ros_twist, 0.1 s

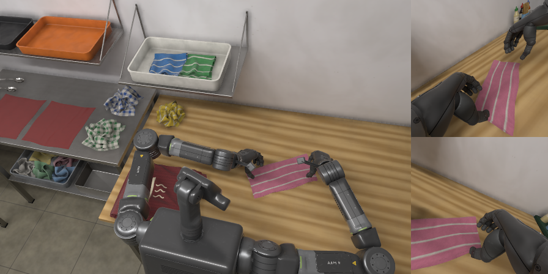R 533 -328 88, 10 27 -96, 99 -7 9, 50, tips 15 14 124, 21 79 126, 4 79 125, -13 80 122, -28 82 109. L 478 -123 89, -1 -31 -95, -95 29 -9, 50, tips 15 -14 124, 21 -79 125, 4 -79 125, -13 -80 121, -28 -82 110. Base. Camera -298 -257 1293, 58 25 -78, 27 -96 -10

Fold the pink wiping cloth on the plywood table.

right_twist: {linear: {x: -0.060, y: 0.087, z: -0.009}, angular: {x: 0.00, y: 0.03, z: -0.60}}
right_gripper: {position: 0.053}
right_thumb: {thumb_x: 0.005, thumb_y: -0.013, thumb_z: 0.000}
right_index: {index_x: 0.000, index_y: 0.009, index_z: 0.000}
right_middle: {middle_x: 0.000, middle_y: 0.009, middle_z: 0.000}
right_ring: {ring_x: 0.000, ring_y: 0.000, ring_z: 0.000}
right_little: {little_x: 0.000, little_y: 0.010, little_z: 0.000}
left_twist: {linear: {x: 0.108, y: -0.073, z: -0.011}, angular: {x: -0.05, y: 0.08, z: -0.51}}
left_gripper: {position: 0.053}
left_thumb: {thumb_x: 0.000, thumb_y: 0.000, thumb_z: 0.000}
left_index: {index_x: 0.000, index_y: 0.000, index_z: 0.000}
left_middle: {middle_x: 0.000, middle_y: -0.009, middle_z: 0.000}
left_ring: {ring_x: 0.000, ring_y: 0.000, ring_z: 0.000}
left_little: {little_x: 0.000, little_y: 0.000, little_z: 0.000}
cmd_vel: {linear: {x: 0.000, y: 0.000}, angular: {z: 0.00}}
